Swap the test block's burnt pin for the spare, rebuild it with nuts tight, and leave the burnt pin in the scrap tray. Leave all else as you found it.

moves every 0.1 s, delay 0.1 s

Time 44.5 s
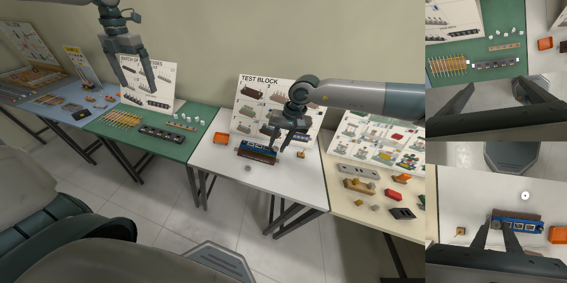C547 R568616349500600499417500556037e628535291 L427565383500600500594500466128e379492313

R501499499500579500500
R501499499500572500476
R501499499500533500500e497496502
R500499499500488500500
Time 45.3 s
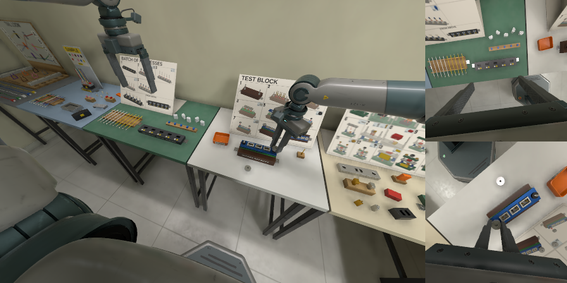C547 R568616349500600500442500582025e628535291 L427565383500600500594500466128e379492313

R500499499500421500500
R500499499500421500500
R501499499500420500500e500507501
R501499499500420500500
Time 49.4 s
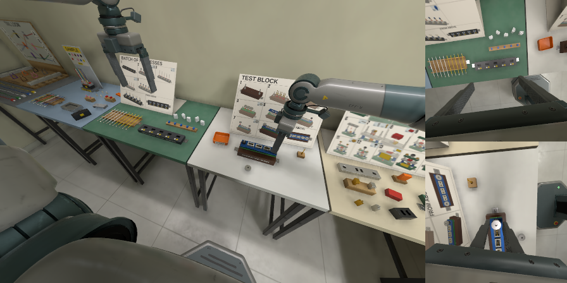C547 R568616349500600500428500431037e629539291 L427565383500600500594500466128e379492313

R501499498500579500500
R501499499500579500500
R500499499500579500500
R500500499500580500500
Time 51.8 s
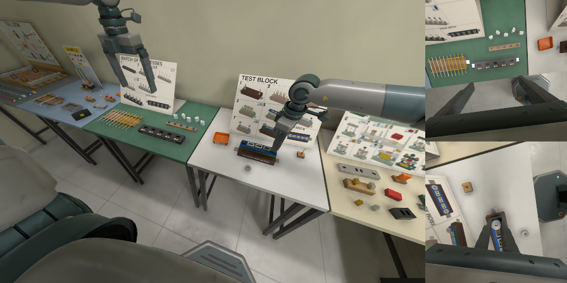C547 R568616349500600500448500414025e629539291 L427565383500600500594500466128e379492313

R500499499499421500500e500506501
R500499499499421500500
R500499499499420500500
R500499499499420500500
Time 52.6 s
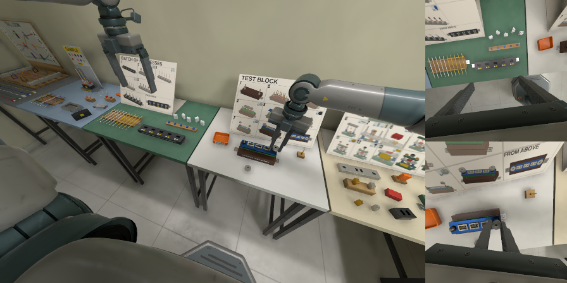C547 R568616349500600500590500457025e629542291 L427565383500600500594500466128e379492313

R500499499500428500500
R500499499500467500500
R500499499500512500512e499499501
R500499499500549500500
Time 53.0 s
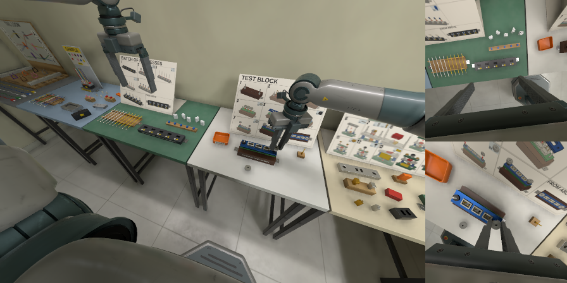C547 R568616349500600500600500504034e629543291 L427565383500600500594500466128e379492313

R501499499500569500500
R501500498500576500500
R501500498500578500500e499495500
R501500498500579500500
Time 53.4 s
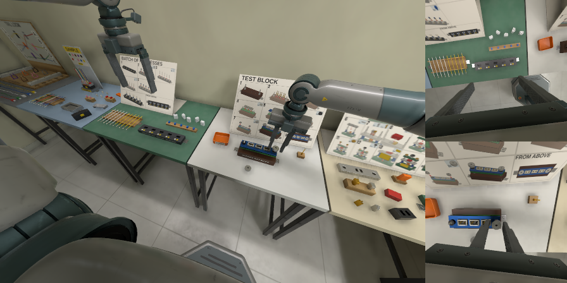C547 R568616349500600500576500435037e629542291 L427565383500600500594500466128e379492313

R501499499500579500500
R500498499500580500500
R500499499500579500500
R500499498500579500500
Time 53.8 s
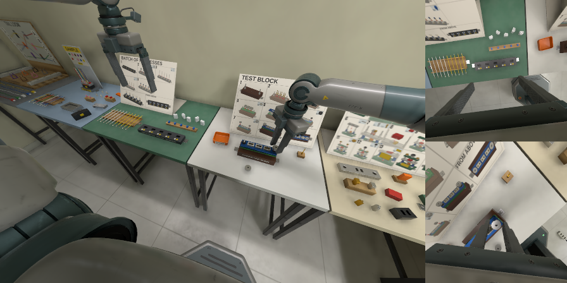C547 R568615349500600500503500400037e629540291 L427564383500600500594500466128e379492313

R501499499501579500500e498493501
R501499499501580499500
R501499499500580499500
R500499499500580500500
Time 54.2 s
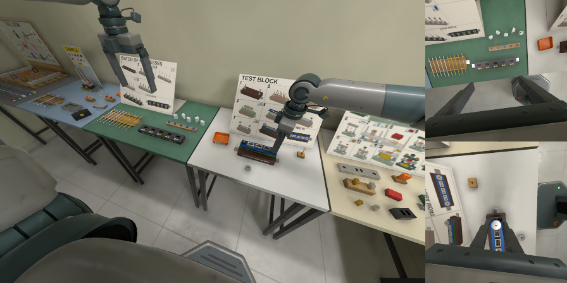C547 R568616349500600500428500431037e629538291 L427565383500600500594500466128e379492313

R500499499500579500500
R500499499501579500500
R501499498501579500500e498491500
R501499498500579500500
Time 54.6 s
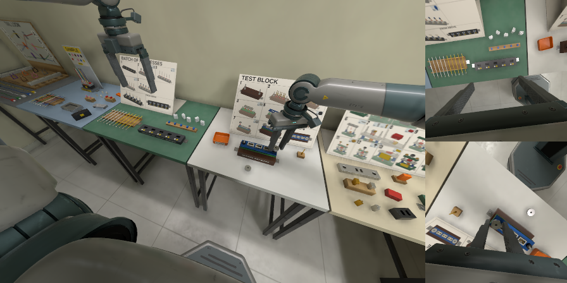C547 R568616349500600500400500507037e629537291 L427565383500600500594500466128e379492313

R501499498500579500500
R500499499500580500500
R500499499500580499500
R500500499500580500500
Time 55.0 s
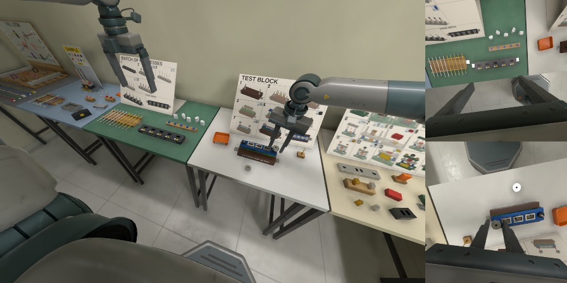C547 R568616349500600500438500579037e628534291 L427565383500600500594500466128e379492313

R500499499500575500500
R501499499500556500500
hold
R501499499500515500500
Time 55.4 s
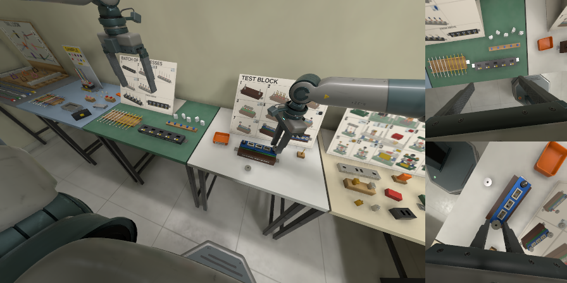C547 R568616349500600500500500600037e628533291 L427565383500600500594500466128e379492313

hold
hold
hold
hold
R500499498500476500476e498500502
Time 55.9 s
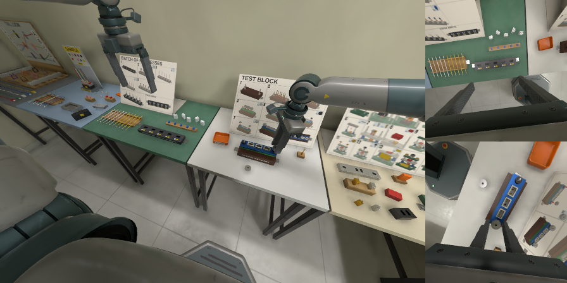C547 R568616349500600500505500600037e628533291 L427565383500600500594500466128e379492313

R500499498500453500500
R500499499500433500500
R500499499500425500500
R500499499500422500500
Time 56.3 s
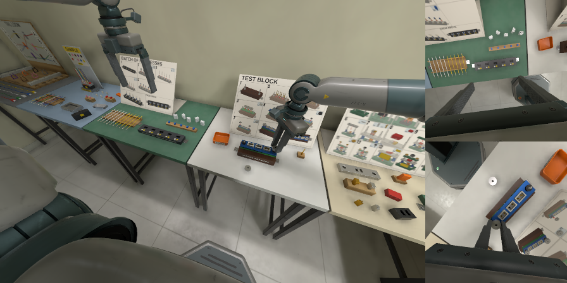C547 R568616349500600500460500592025e628534291 L427565383500600500594500466128e379492313

R500499499500421500500e501509501
R500499499500421500500
R500499499500421501500
R500499498500421501500
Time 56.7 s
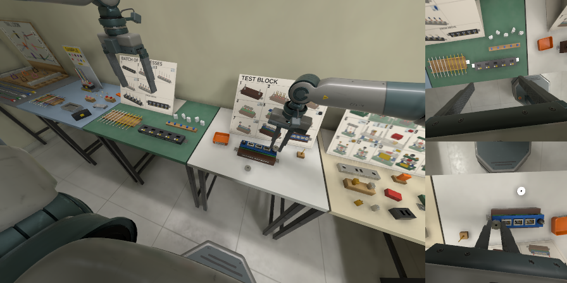C547 R568616349500600500405500533025e628536291 L427565383500600500594500466128e379492313

R500499498500421501500e500506501
R500499498500421501500
R500499498500420501500
R501499499500420501500
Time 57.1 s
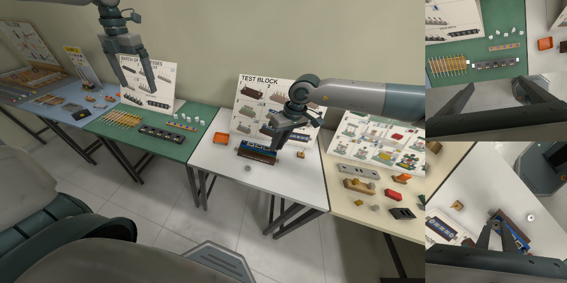C547 R568616349500600500412500452025e629538291 L427565383500600500594500466128e379492313

R501499499499420500500
R501499499499421500500
R501499499499421500500e499507502
R501499499499421500500
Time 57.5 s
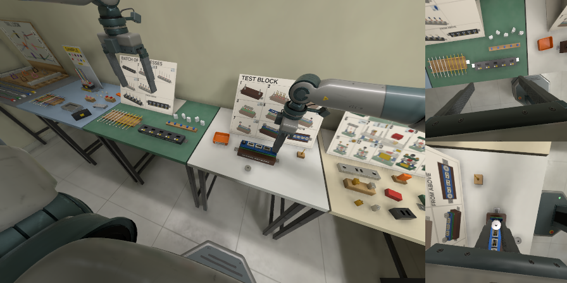C547 R568616349500600500477500403025e629541291 L427565383500600500594500466128e379492313

R501499499499420500500
R501499499499420500500e499503501
R501499499499421500500
R500499499499421500500
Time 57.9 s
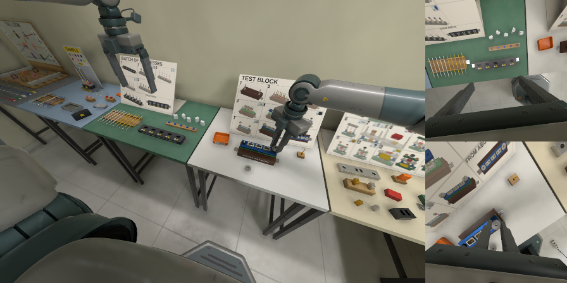C547 R568616349500600500557500418025e630542291 L427565383500600500594500466128e379492313

R500499499500421500500
R500499499500420500500
R500499499500428500500e500505501
R501499499500467500500
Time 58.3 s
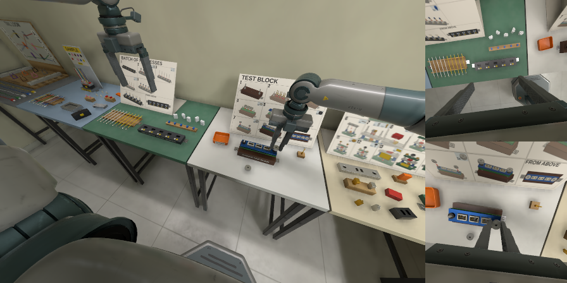C547 R568615349500600500599500487025e630543291 L427564383500600500594500466128e379492313

R501499499500512500512
R500499499500550500500e498495501
R500499499500569500500
R500499498500576500500
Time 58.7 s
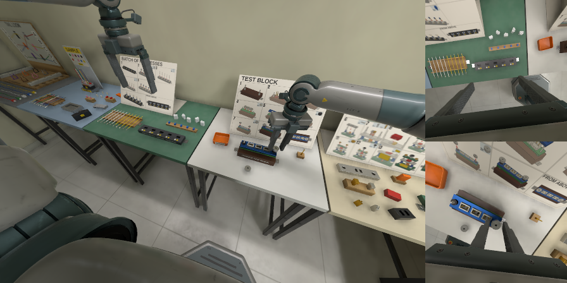C547 R568616349500600500598500480037e629543291 L427565383500600500594500466128e379492313

R501499498500578500500
R501499498500579500500
R501499499500579500500
R500499499500579500500e498494501
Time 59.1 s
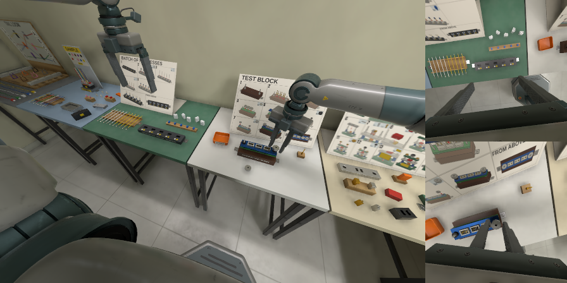C547 R568615349500600500552500415037e629541291 L427565383500600500594500466128e379492313

R500499499500579500500
R500499499500579500500
R501500498500580500500
R501500499501580500500
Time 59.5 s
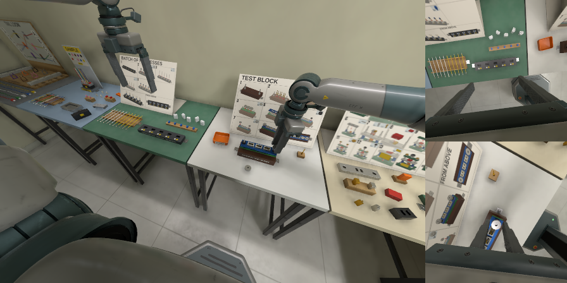C547 R568615349500600499472499404037e629539291 L427565383500600500594500466128e379492313

R501499499501580499500
R500499499500579499500e498494501
R500499499500579500500
R500499499500579500500
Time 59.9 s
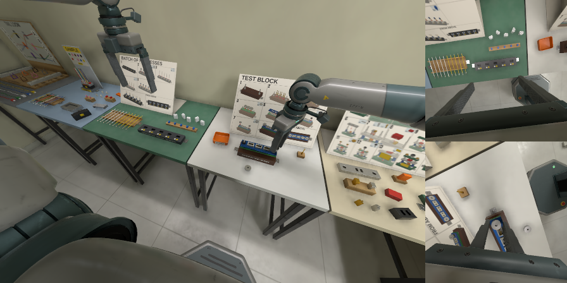C547 R568616349500600500410500456037e629538291 L427565383500600500594500466128e379492313

R501499499500579500500e497491501
R501499498500579500500
R500499498500580500500
R500499499500580499500
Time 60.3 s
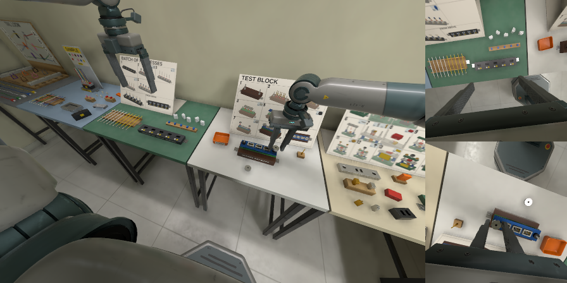C547 R568616349500600500407500537037e628535291 L427565383500600500594500466128e379492313

R500499499500580499500
R501499499500579499500
R500499499500571500476
R500499499500533500500
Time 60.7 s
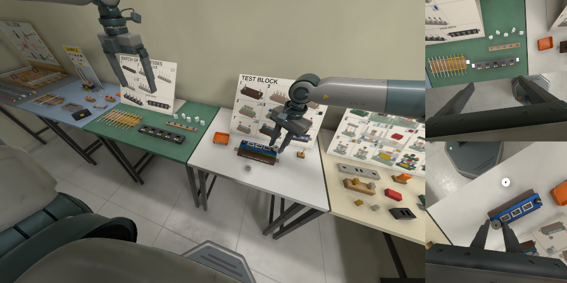C547 R568616349500600500466500594037e628533291 L427565383500600500594500466128e379492313

R500499498500488500500e499501501
R501499499500450500500
R501499499500431500500
R501499499500424500500
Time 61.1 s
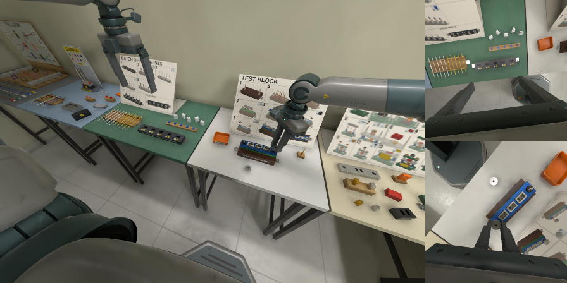C547 R568616349500600500460500591025e628534291 L427565383500600500594500466128e379492313

R501499499500422500500
R500499499500421501500e501508501
R500499499500420501500
R500499499500420501500
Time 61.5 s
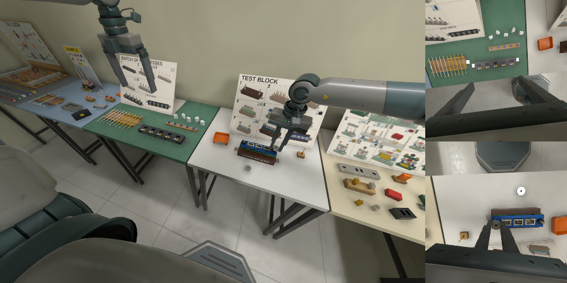C547 R568616349500600500406500533025e629536291 L427565383500600500594500466128e379492313

R500499499500421501500
R500499499500421501500
R500499499500421501500e500506501
R500499499500420501500
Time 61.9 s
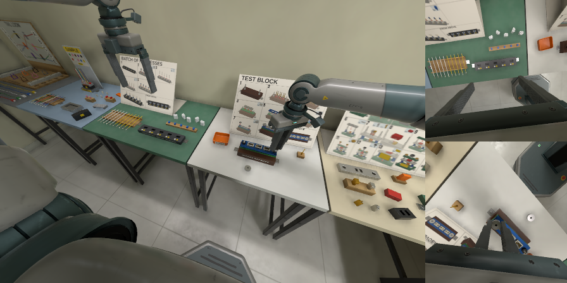C547 R568616349500600500412500452025e629539291 L427565383500600500594500466128e379492313

R500499499500420501500
R500499499499420501500
R500499499499421500500
R500499499499421500500e500507501
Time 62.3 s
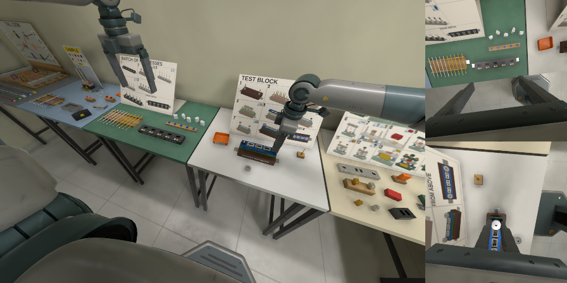C547 R568616349500600500477500403025e629541291 L427565383500600500594500466128e379492313

R500499499499421500500
R500499499499421500500
R500499499499420500500e499503501
R500499499499420500500
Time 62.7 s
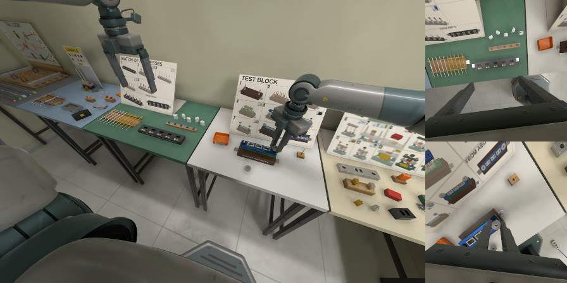C547 R568616349500600500556500417025e629542291 L427565383500600500594500466128e379492313

R500499499500420500500
R500499499500421500500
R500499499500425500500
R500499499500444500500
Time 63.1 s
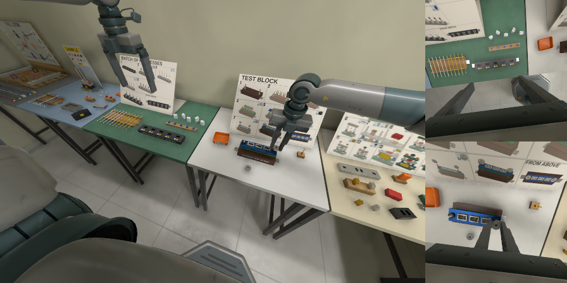C547 R568615349500600500599500487025e630543291 L427565383500600500594500466128e379492313

R500499499500466500500
hold
hold
hold
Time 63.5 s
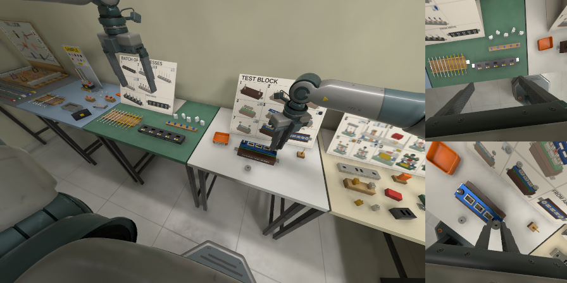C547 R568615349500600500597500525025e630544291 L427565383500600500594500466128e379492313

hold
R500499499500523500512e499498501
R500499499500546500500
R501499498500567500500
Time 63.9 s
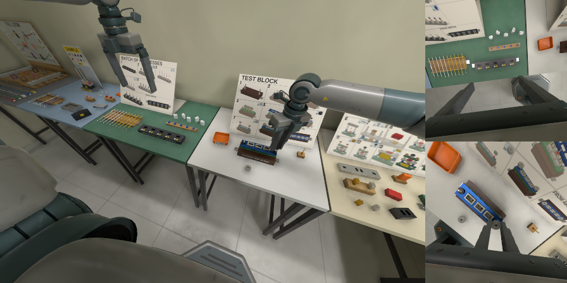C547 R567616350500600500599500517037e630543291 L427565383500600500594500466128e379492313

R501499498500575500500e498494501
R501499498500578500500
R501499499500579500500
R501499499500579500500
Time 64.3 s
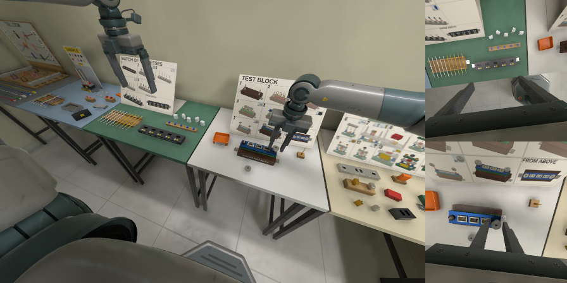C547 R568615349500600500583500444037e629542291 L427565383500600500594500466128e379492313

R501499499500579500500
R501499499500579500500
R500499499500580500500e498495501
R500499499501580500500
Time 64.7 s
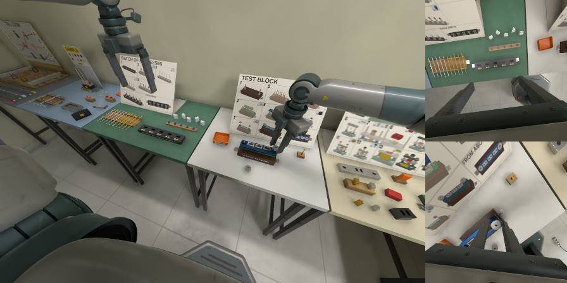C547 R568615349500600500514500401037e629541291 L427565383500600500594500466128e379492313

R500499499501580500500
R501500498500579500500
R501499498500579500500e498494501
R501499499500579500500
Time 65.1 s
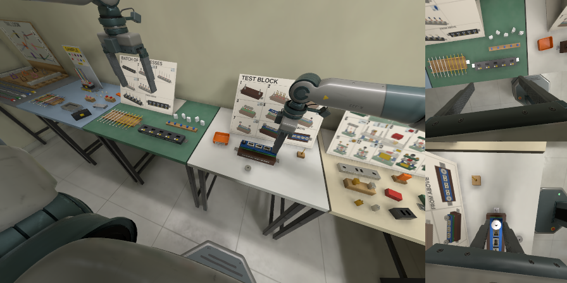C547 R568615349500600500435500424037e629539291 L427565383500600500594500466128e379492313

R500499499500579500500
R500499499500579500500
R500499498500579500500
R501499499500580499500e497492501
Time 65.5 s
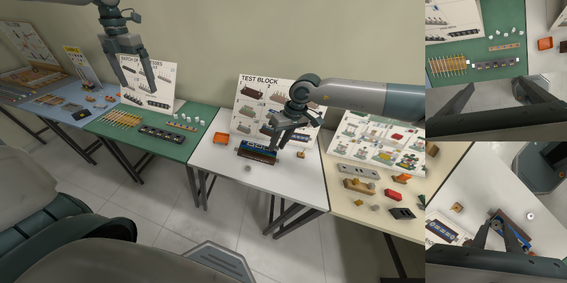C547 R568616349500600500400500496037e629537291 L427565383500600500594500466128e379492313

R501499498500580499500
R500499499500580499500
R500499499500579500500
R500499499500579500500
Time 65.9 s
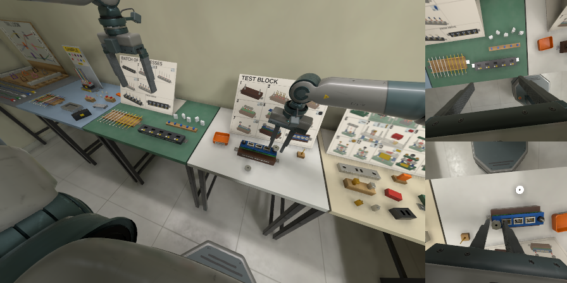C547 R568615349500600500431500572037e628534291 L427565383500600500594500466128e379492313

R501500499500572500476e497492501
R501499499500533500500
R500499499500488500500
R500499499500450500500
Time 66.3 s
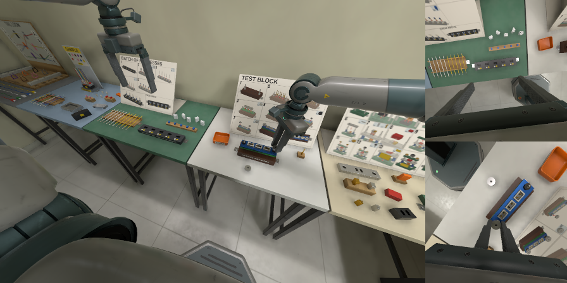C547 R568616349500600500486500599025e628533291 L427565383500600500594500466128e379492313

R500499499500431500500
R500499499500424500500
R500499499500421500500e501509501
R500499499500421501500
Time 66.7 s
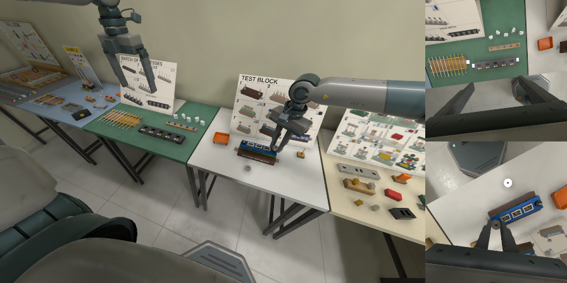C547 R568616349500600500427500568025e628536291 L427565383500600500594500466128e379492313

R500499498500421501500
R500499498500421501500e501506500
R500499498500420501500
R500499498500420501500
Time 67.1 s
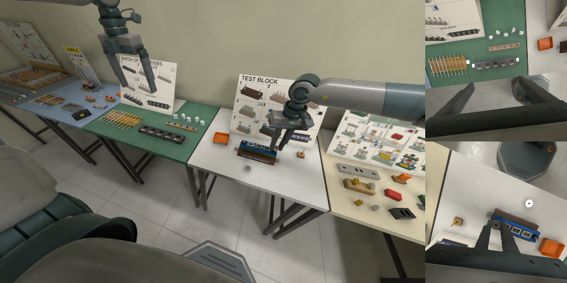C547 R568616349500600500400500492025e629537291 L427565383500600500594500466128e379492313

R500499498500420501500
R501499499500421501500
R501499499500421501500e500506501
R501499499499421501500
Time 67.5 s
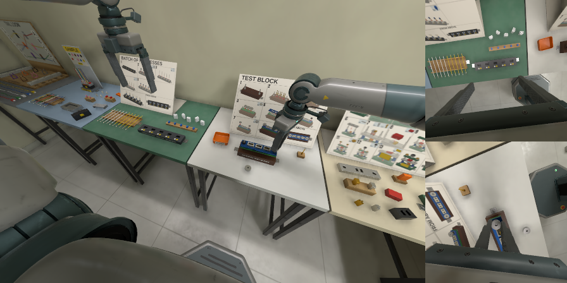C547 R568615349500600500439500420025e629539291 L427565383500600500594500466128e379492313

R501499499499421500500
R501499499499421500500
R501499499500420500500
R501498499500420500500
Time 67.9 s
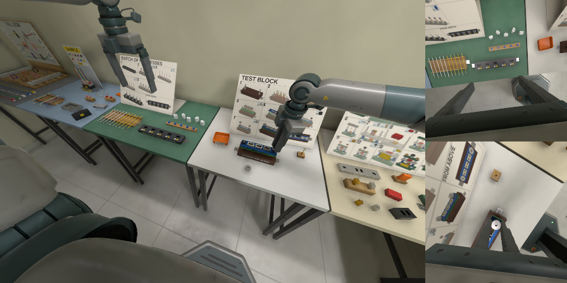C547 R568615349500600500518500402025e630541291 L427565383500600500594500466128e379492313

R501498499500420500500e500505501
R500497499500421500500
R500496499500421500500
R500496499500421500500
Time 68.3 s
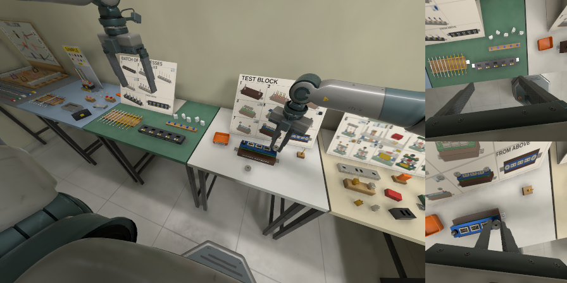C547 R568616349500600500585500448025e630543291 L427565383500600500594500466128e379492313

R500497498499424500500
R501498498500443500500e499502501
hold
R501498499500485500500
